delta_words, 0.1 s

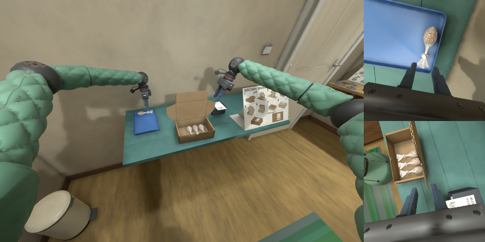R 232 384 719, -40 91 -10, -22 1 97, 31. L -278 518 841, 0 100 0, -26 0 96, 35. Base. Head 4 39. Camera 616, 0 64 77, 100 0 0

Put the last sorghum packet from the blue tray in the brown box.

R right 0 L left 2 down 13 tipaway 0 B500500500
